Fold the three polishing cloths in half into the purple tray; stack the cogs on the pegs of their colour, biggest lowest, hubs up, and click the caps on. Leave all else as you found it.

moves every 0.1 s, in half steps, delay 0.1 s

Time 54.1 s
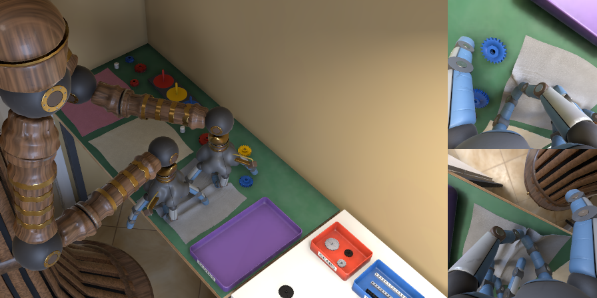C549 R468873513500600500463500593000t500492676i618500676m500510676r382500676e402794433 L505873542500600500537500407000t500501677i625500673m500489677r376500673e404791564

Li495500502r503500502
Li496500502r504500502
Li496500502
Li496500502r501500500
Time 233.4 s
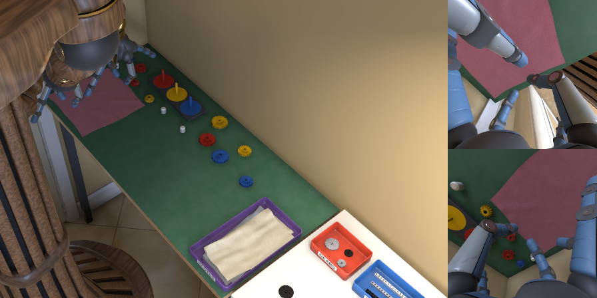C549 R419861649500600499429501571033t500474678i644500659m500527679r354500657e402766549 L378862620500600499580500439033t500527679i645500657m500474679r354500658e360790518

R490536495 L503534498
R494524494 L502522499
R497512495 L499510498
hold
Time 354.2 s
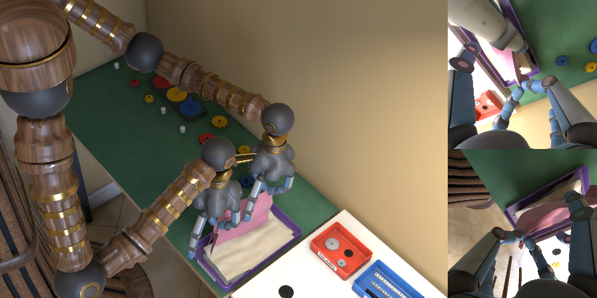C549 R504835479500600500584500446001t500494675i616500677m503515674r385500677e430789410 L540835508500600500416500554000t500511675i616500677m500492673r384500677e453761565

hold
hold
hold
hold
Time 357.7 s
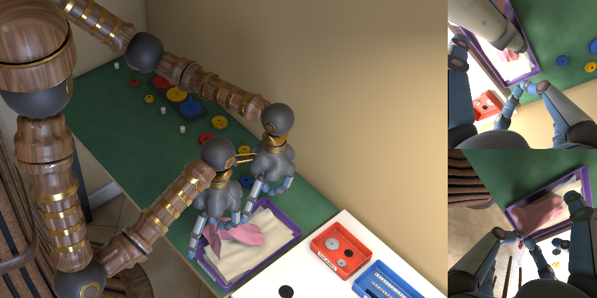C549 R504835479500600500584500446001t500494675i616500677m503515674r385500677e430789410 L540835508500600500416500554000t500507679i631500668m500491679r368500668e453761565

R480512495500494500500 L498510495t500525501i513500490m500476501r489500492
R476518491500490500500 L499512493t500523500i512500491m500475501r489500491
R472520489500488500500 L500514491t500514498
R473520492500490500500 L500516491t500506499m500492500
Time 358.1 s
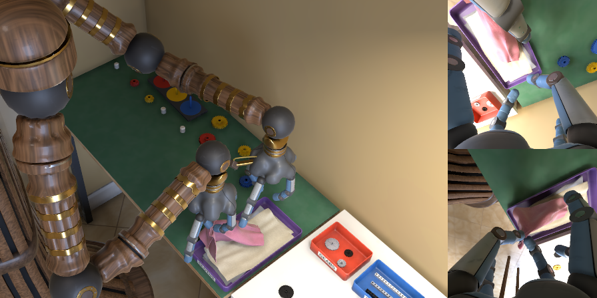C549 R501838478500600500586500449001t500494675i616500677m503515674r385500677e428787405 L541837507500600500416500554031t500527680i641500661m500476679r360500662e453761564

R475522492500492500500e495484469 L496520489
R476522491500492500500 L493520483
R476522491502494501500 L489522481
R477522491502496501500 L487522481t500499500m500501500
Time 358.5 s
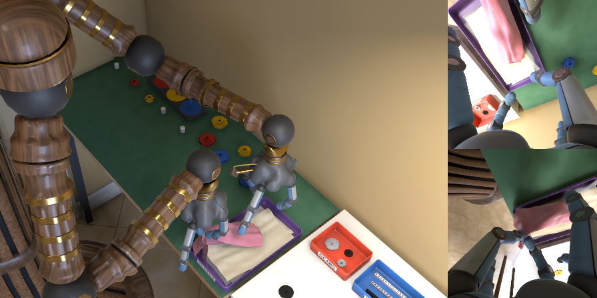C549 R495844476500600499590500456001t500494675i616500677m502515674r385500677e427783397 L541842504500600500416500554052t500536679i646500658m500464679r354500658e453760560

R478520490500494500500 L487522481
R479520492500494500500 L488524479
R483516494 L485524480
R487512494500498500500 L483522481
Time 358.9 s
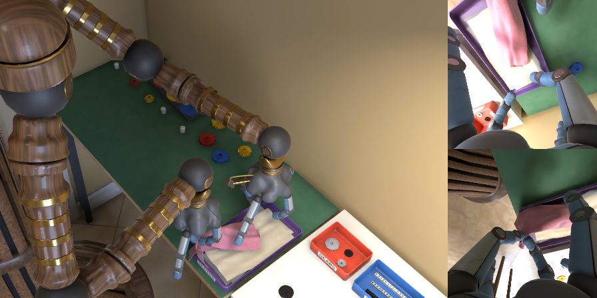C549 R490849473500600500592500460001t500494675i616500677m502515674r385500677e424781393 L539848499500600500416500554050t500535679i646500658m500465679r354500657e453761556

R491508496 L482522482
L482522482
L481520484
R497500501 L483518485
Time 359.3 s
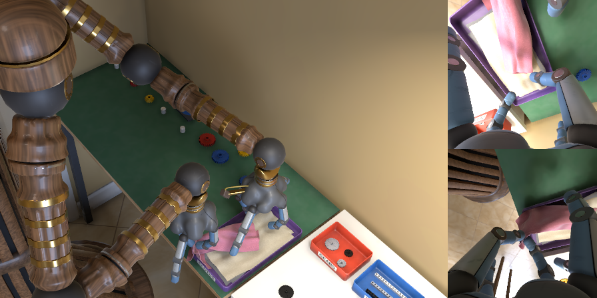C549 R489851472500600500592500461001t500494675i616500677m502515674r385500677e423780392 L535854495500600500416500554050t500535679i646500658m500465679r354500657e451762553

L485514489e503500495
L488508492e504498497
L495502497
hold
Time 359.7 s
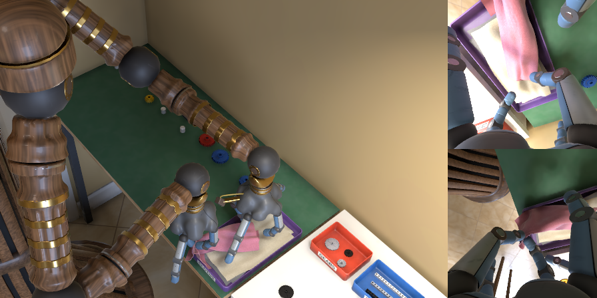C549 R489851472500600500592500461001t500494675i616500677m502515674r385500677e423780392 L533857492500600501416500554050t500535679i646500658m500465679r354500657e451763553

L497498501
hold
Lt500499500m500501500
R497500496 Lt500498500m500504499
R498502490501502498500e501494489 L496496503t500500501m500501500
R497502483501504498500e497492488 L496496503498502499500t500498499m500504498
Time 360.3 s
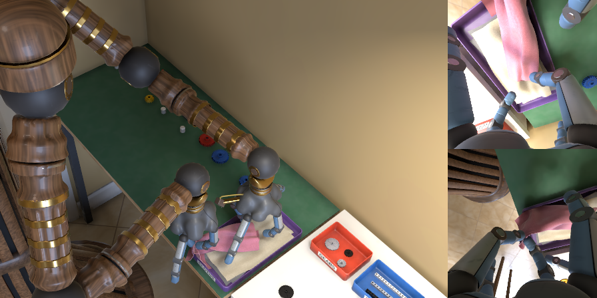C549 R489851472500600500592500461001t500494675i616500677m502515674r385500677e423780391 L532858492500600500416500554048t500534679i646500658m500466679r354500657e451763552

R497502479500506500500e492492489 L499496502498504499500t500499500m500500501
R498504477500506500500e489492490 L499494502m500500501
R499506475500506500500e490492489 L497494501500502500500m500499501
R498508477500506500500 L496498500500502500500
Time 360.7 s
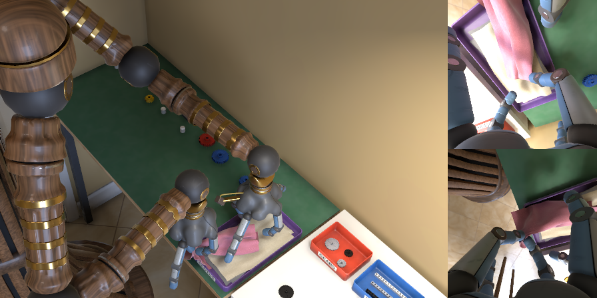C549 R489852467500600500590500457001t500494675i616500677m502515674r385500677e421778388 L533857492500600499417500556045t500533679i646500658m500468679r354500657e450763553

R500510478500506500500 L496498500500502500500
R499512479 L496498500
R499512479498504499500 L496500500
R499512479499504497500 L494500499
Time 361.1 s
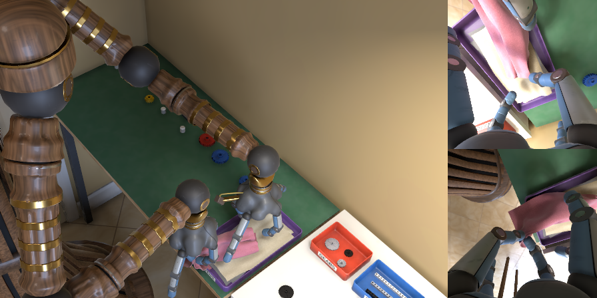C549 R489855462500600500589500454001t500494675i616500677m502515674r385500677e419776386 L532857492500600500418500557045t500533679i646500658m500468679r354500657e450763553

R499514479501504498500 L494500499
R498512481500504500500 L494500499
R497512483500504500500 L494500499
R498508486500504500500e499494493
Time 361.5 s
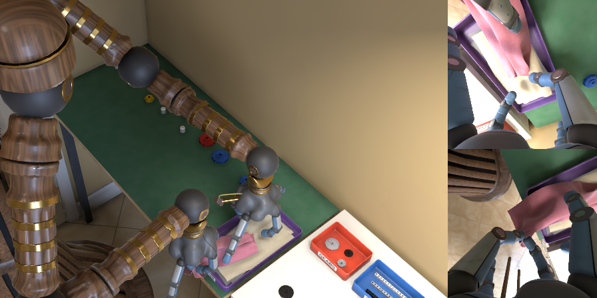C549 R489858458500600500587500451001t500494675i616500677m502515674r385500677e416775384 L532857491500600500418500557045t500533679i646500658m500468679r354500657e450764553

R498504490 L496500500
R499502497
hold
R497498501
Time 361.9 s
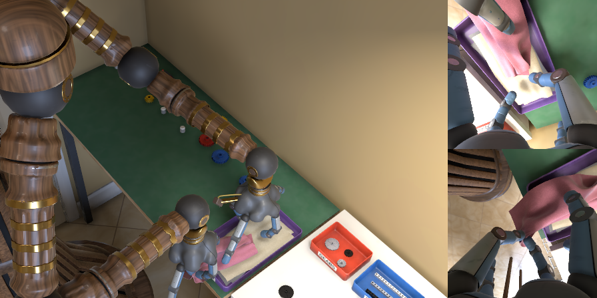C549 R489860455500600500586500449001t500494675i616500677m502515674r385500677e415774383 L531858491500600500418500557045t500533679i646500658m500468679r354500657e450764553

hold
Lt500499500m500502500
L489500499t500495500m500505500
R497498501500502500500 L479504497500498500500t500497500m500502500
R497498501500504500500 L469508494497496501500t500496498i499500501m500506497r501500501
R497498501500504500500 L464512492497494501500t500499500i500500499m500501500r499500500
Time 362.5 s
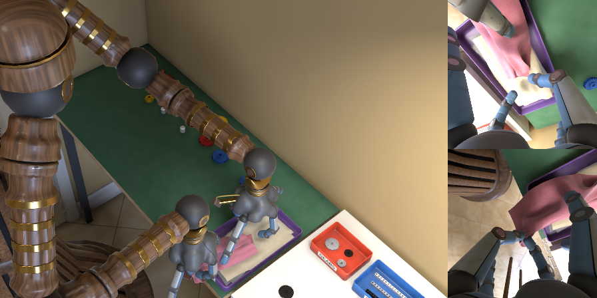C549 R489860455500600500586500449001t500494675i616500677m502515674r385500677e415774383 L529858491500600500417500556039t500529679i646500658m500471679r354500657e449765553

R497498501498504499500 L464516492497492501500t500496498i499500501m500507497r502500502
L469516492497492501500t500492497i495500504m500512495r507500506
R497500501500502500500 L476514495499494502500t500489495i493500506m500516492
L482510496499494502500t500504502i495500504m500495503r501500501
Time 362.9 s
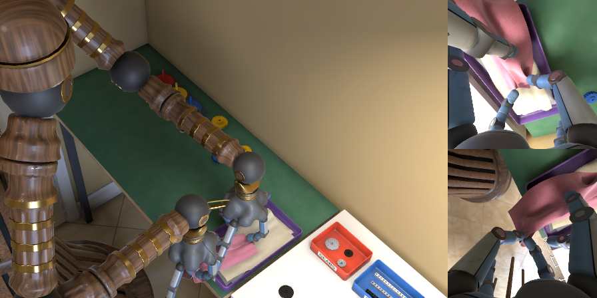C549 R489860455500600500585499447001t500494675i616500677m502515674r385500677e415775384 L522862489499600497414501552027t500524677i643500660m500478676r356500660e443770555

L487504498t500507504i505500495r495500495
Li505500495r494500495
Li509500492
Li509500492
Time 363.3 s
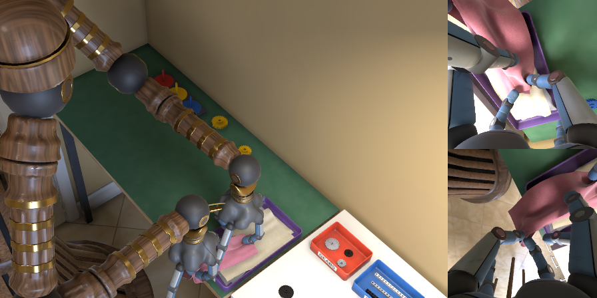C549 R489860455500600500584500446001t500494675i616500677m502515674r385500677e415775384 L520863488498600497413500549033t500527679i639500664m500474678r356500659e442771555

hold
L498502499i505500496
L498506499
L496508498i501500499
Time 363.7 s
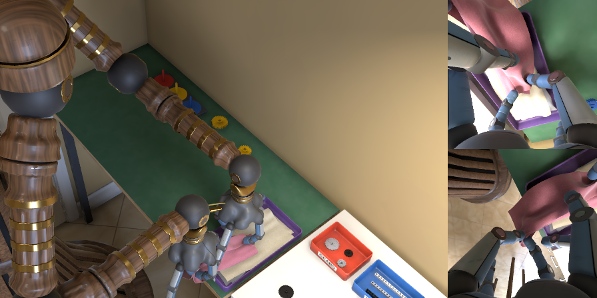C549 R489860455500600500584500446001t500494675i616500677m502515674r385500677e415775384 L520864488498600497413500549035t500528679i645500658m500473679r354500657e442771554

L496508500
L497510501
L498510499
L496508498
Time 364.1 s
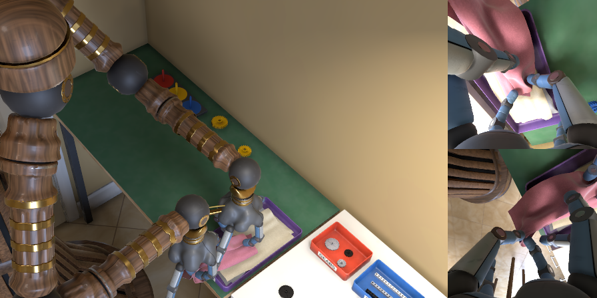C549 R489860455500600500584500446001t500494675i616500677m502515674r385500677e415775384 L520866488498600497413500549035t500528679i646500657m500473679r354500657e442771553

L496508500
L497508501
L497506501
L497502501
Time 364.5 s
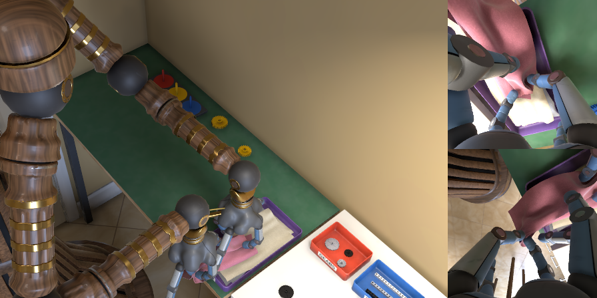C549 R489860455500600500584500446001t500494675i616500677m502515674r385500677e415775384 L520869487498600497413500550035t500528679i646500657m500473679r354500657e442771552

hold
hold
L499500502497500501500t500499499m500501499
L498498504495500502500t500494498i497500502m500508497r502500502
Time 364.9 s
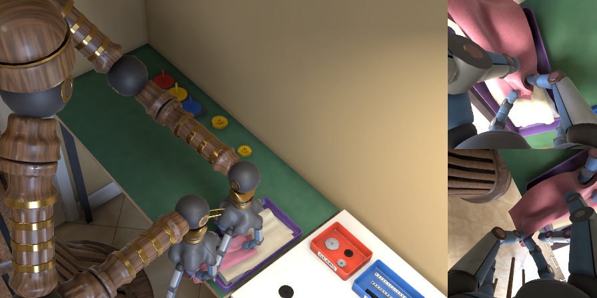C549 R489860455500600500584500446001t500494675i616500677m502515674r385500677e415775384 L520869487498600497413500550035t500528679i646500657m500473679r354500657e442771552

L496498503495500502500t500490495i493500506m500514493r506500505
Lt500489494i492500506m500516492r508500507
L497498501t500492496i492500506r508500506
Lt500504504i505500495m500493506r495500496
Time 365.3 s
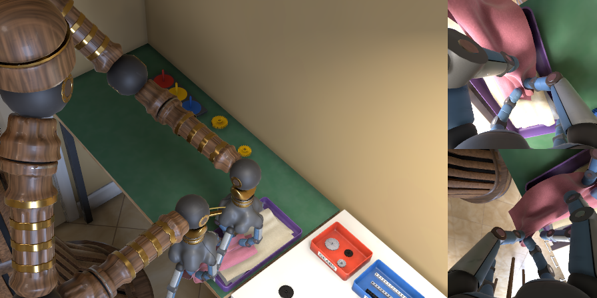C549 R489860455500600500584500446001t500494675i616500677m502515674r385500677e415775384 L520869487497600494413500549013t500518674i641500662m500486673r359500662e442771553

Lt500506506m500491508
Lt500504505i508500494m500493507
Lt500498501m500500502
Lt500496498i499500501m500505497r499500499
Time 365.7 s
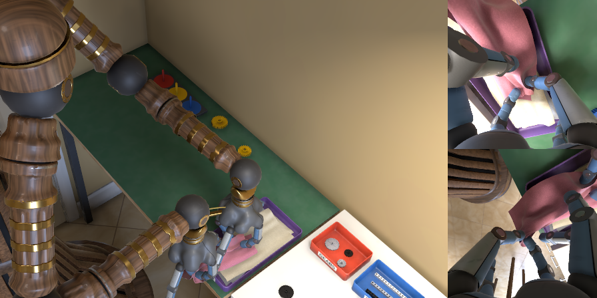C549 R489860455500600500584500446001t500494675i616500677m502515674r385500677e415775384 L520869487497600494413500549021t500521679i646500657m500481679r356500659e442771553

Lt500491495i494500505m500513493r503500502
Lt500489494i493500506m500517491r507500506
Li492500506r509500507
Li492500506m500507496r507500505
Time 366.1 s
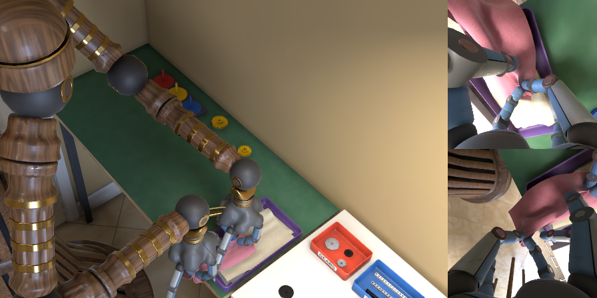C549 R489860455500600500584500446001t500494675i616500677m502515674r385500677e415775384 L520869487497600494413500549000t500512674i641500662m500492673r363500665e442771553

Li492500506r506500504
Lt500495498i492500505r506500504
Li492500505r507500504
Li492500505r506500504
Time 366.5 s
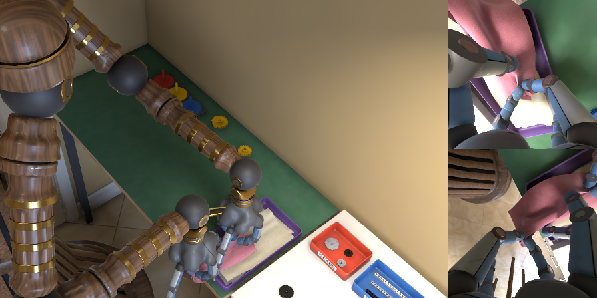C549 R489860455500600500584500446001t500494675i616500677m502515674r385500677e415775384 L520869487497600494413500549000t500512675i630500669m500493673r370500670e442771553

Li492500505m500507496r505500503
Lt500495497i491500505r504500502
Lr502500501
Lr502500501
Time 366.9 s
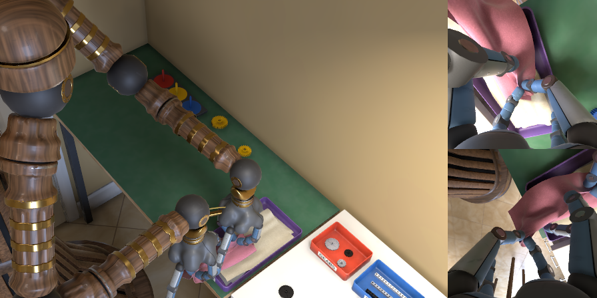C549 R489860455500600500584500446001t500494675i616500677m502515674r385500677e415775384 L520869487497600494413500549000t500511675i621500675m500492673r377500674e442771553

Li497500501r503500501
L497496501i497500501
L497494501i497500501r503500501
L498490499r504500501
L496486498r504500502
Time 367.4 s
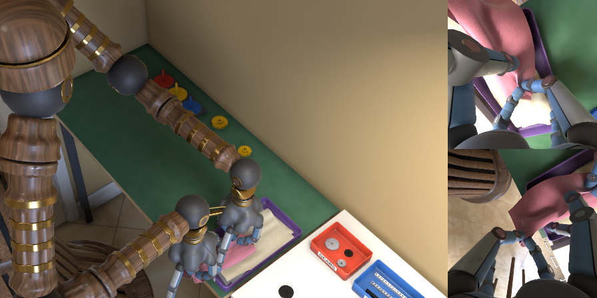C549 R489860455500600500584500446001t500494675i616500677m502515674r385500677e415775384 L520869487497600494413500549000t500511675i616500677m500492673r381500676e442771553

L497484496502500501500
L498486499
L498486499r501500500
L498488499
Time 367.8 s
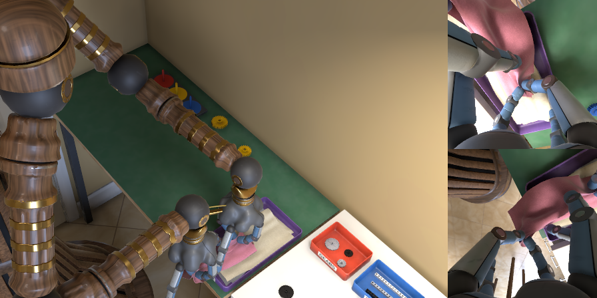C549 R489860455500600500584500446001t500494675i616500677m502515674r385500677e415775384 L520866487497600495413500549000t500511675i615500677m500492673r384500677e442771553

L498492499
hold
hold
R499494502 L497490501501502498500
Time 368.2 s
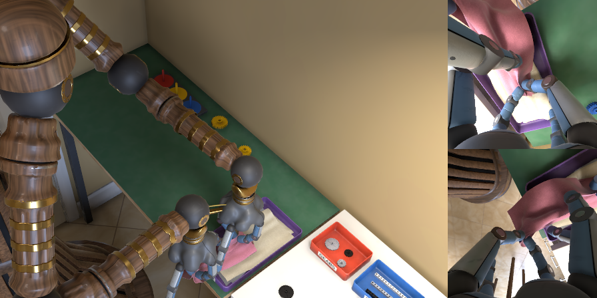C549 R489860455500600500584500446001t500494675i616500677m502515674r385500677e415775384 L520865486497600495413500549000t500511675i615500677m500492673r385500677e443770553

R498488504500496500500 L499482502501504498500
R498482504503492499500 L499476502501504498500
R498480504503492499500 L499472502504504497500
R499478506501494498500 L500470504
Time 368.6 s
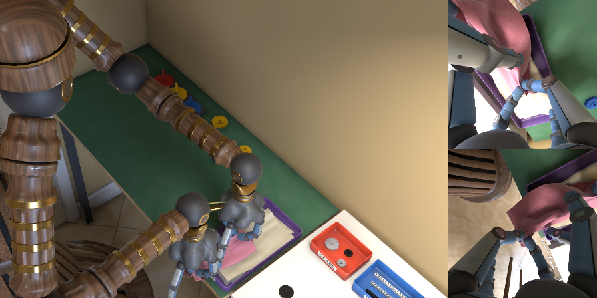C549 R490857456501600501586500449001t500494675i616500677m502515674r385500677e415774383 L520861486498600496414500552000t500511675i615500677m500492673r385500677e442771555

R498478508 L502470505502504501500
R499478511e511502501 L503470508500504500500
R503478512500502500500e512504503 L504470511
R503478512 L504472511500502500500
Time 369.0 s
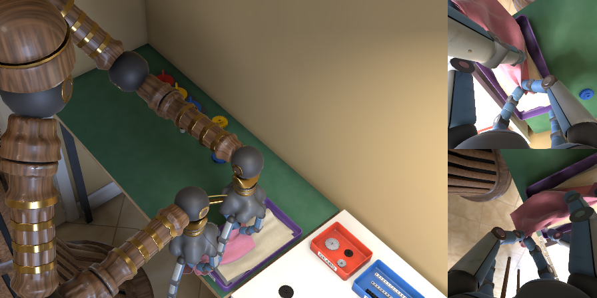C549 R490853457501600501587500451001t500494675i616500677m502515674r385500677e416774383 L521854488499600497416500554000t500511675i615500677m500492673r385500677e443771556

R502476514500502500500 L506472512e514488509
R502476514500504500500 L506472510500502500500
R504478515 L506472512500504500500
R506480516500502500500 L507476514
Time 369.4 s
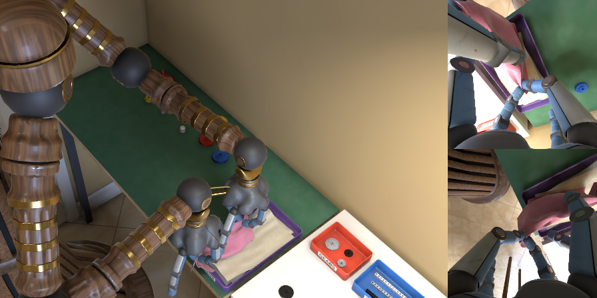C549 R491848460501600501586500449001t500494675i616500677m502515674r385500677e417775385 L523848490499600497417501555000t500511675i615500677m500492673r385500677e444769559

R508480520500502500500 L510478516500502500500
R508480521 L511480519
R509482522500502500500 L510480520500502500500
R509484522e519514520 L510480520
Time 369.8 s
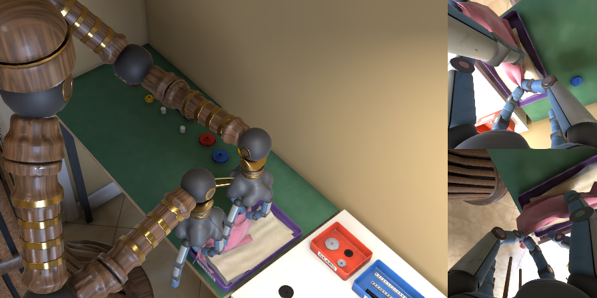C549 R493844464501600502585500448001t500494675i616500677m502515674r385500677e419778389 L526844494498600497418500557000t500511675i615500677m500492673r385500677e445768561

R509484522498502499500e519512520 L513482519500502500500
R509482522e517514526 L513482519
R510484525500502500500e516516527 L513482519502502501500
R511486523500504500500 L512486521
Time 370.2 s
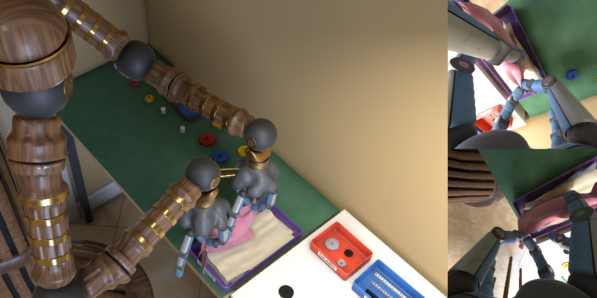C549 R496840469501600501585500447001t500494675i616500677m502515674r385500677e423781394 L529840498498600497418500558000t500511675i615500677m500492673r385500677e447767563

R511488523 L512488521500502500500
R511490523 L514490522500504500500
R512492526501502498500 L516490523
R512492526501504498500 L516490523501502498500
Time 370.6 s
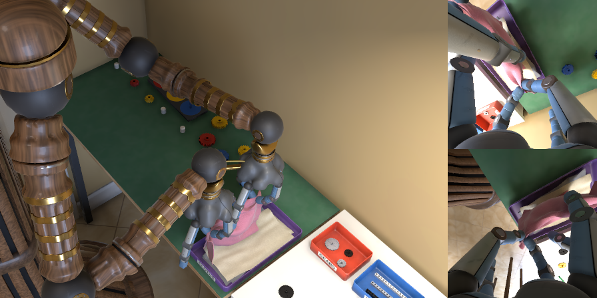C549 R499838475501600501584500445001t500494675i616500677m502515674r385500677e426785400 L533838502498600497420500560000t500511675i615500677m500492673r385500677e449765565

R512494526 L514492522
R511494523498502499500 L513494519498502499500
R508494520e516510527 L511494519
R506494516e513506519 L508494515500502500500
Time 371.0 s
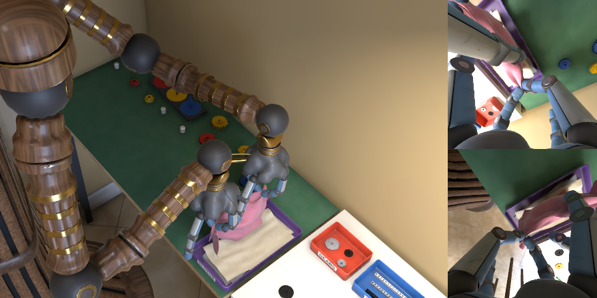C549 R503837480501600501582500443001t500494675i616500677m502515674r385500677e428788407 L536837507498600497421501561000t500511675i615500677m500492673r385500677e450764567

R504496511e508506515 L505494509
R502498505e504504511 L500496504
Re502502505
R497498501500502500500
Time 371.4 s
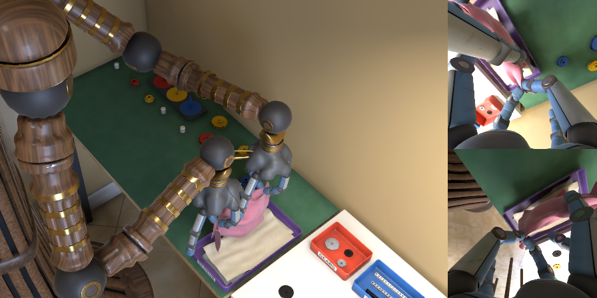C549 R504836482501600501582500443001t500494675i616500677m502515674r385500677e430789410 L538836509498600497421500562000t500511675i615500677m500492673r385500677e451763567

hold
hold
hold
hold
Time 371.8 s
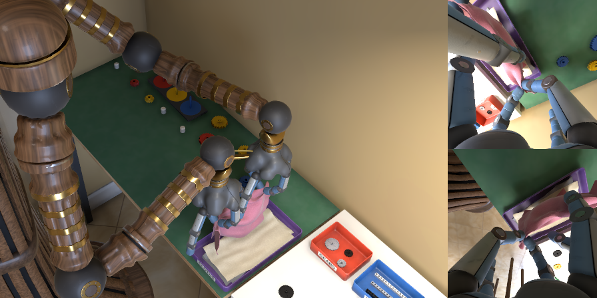C549 R504836482501600501582500443001t500494675i616500677m502515674r385500677e430789410 L538836509498600497421500562000t500511675i615500677m500492673r385500677e451763567

hold
hold
hold
hold
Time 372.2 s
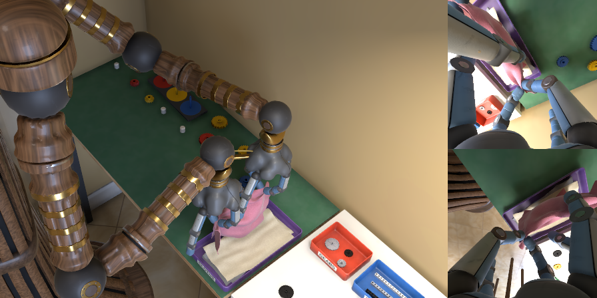C549 R504836482501600501582500443001t500494675i616500677m502515674r385500677e430789410 L538836509498600497421500562000t500511675i615500677m500492673r385500677e451763567

hold
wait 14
R495498502 L498498504
R495496502 L497496505
R494496504 L498496508
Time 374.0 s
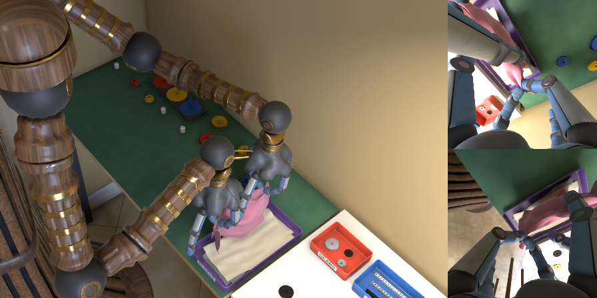C549 R504836482501600501582500443001t500494675i616500677m502515674r385500677e430789410 L538836509498600497421500562000t500511675i615500677m500492673r385500677e451763567

R493496505 L498496508
R494496504501498498500 L498496508
R496496505 L498496508
L497496505500498500500
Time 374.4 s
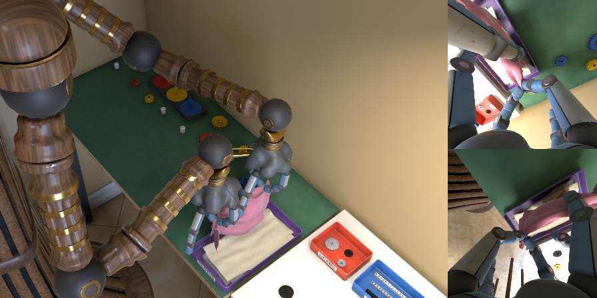C549 R503836482501600501582500443001t500494675i616500677m502515674r385500677e430789410 L538836510498600497421500562000t500511675i615500677m500492673r385500677e451763568

R496498503 L498498504
hold
hold
hold
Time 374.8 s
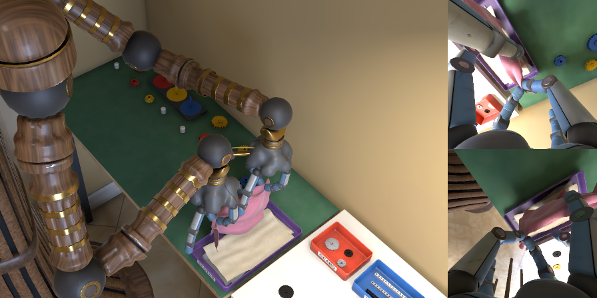C549 R503836483502600502582500443001t500494675i616500677m502515674r385500677e430789410 L538836511498600497421500561000t500511675i615500677m500492673r385500677e451763569

hold
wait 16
R495496502 L496496503
L497496505
R494498504 L497496507
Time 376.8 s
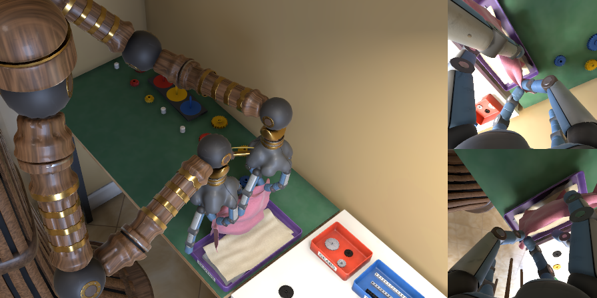C549 R503836483502600502582500443001t500494675i616500677m502515674r385500677e430789410 L538836511498600497421500561000t500511675i615500677m500492673r385500677e451763569

R492498503 L497496507
R492496503499500502500 L497496507
R494496504 L497498507
R496498505 L497498505
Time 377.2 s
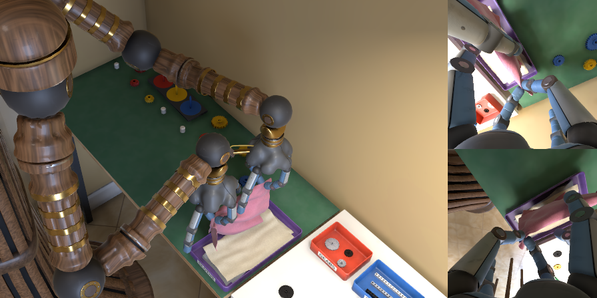C549 R502835483501600501582500443001t500494675i616500677m502515674r385500677e429789410 L538835513498600497421500561000t500511675i615500677m500492673r385500677e450763570

R496498503 L497498505
hold
L497498501500502500500
hold
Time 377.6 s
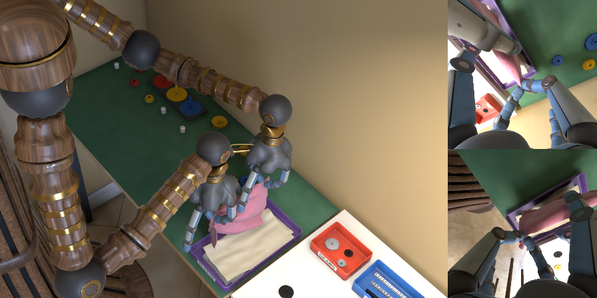C549 R501835484501600501582500443001t500494675i616500677m502515674r385500677e429789411 L538835513498600497421500561000t500511675i615500677m500492673r385500677e450763570

L497498501500500500500
hold
hold
hold
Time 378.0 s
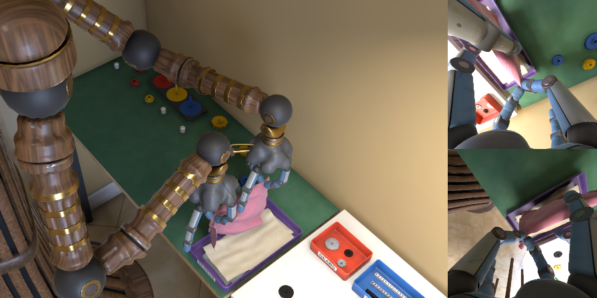C549 R501835484501600501582500443001t500494675i616500677m502515674r385500677e429789411 L538835513498600497421500561000t500511675i615500677m500492673r385500677e450763570

hold
R490496506 L490494506
R485494513 L485492513
R481492517 L480492519
R478492523e504502506 L476492522
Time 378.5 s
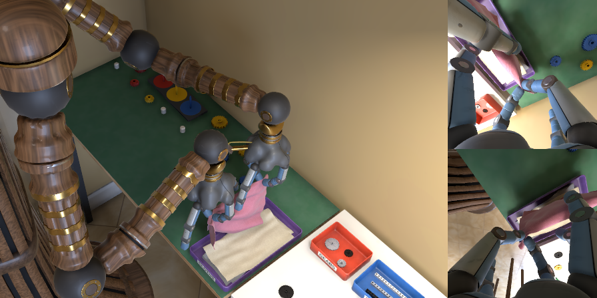C549 R500834485501600501582500443001t500494675i616500677m502515674r385500677e429789411 L536834515498600497421500561000t500511675i615500677m500492673r385500677e449764571

R475492524500502500500e504502506 L475492524
R475492524 L476492522
R476492522 L476492522e486508520
R476494522 L475494524e485508522
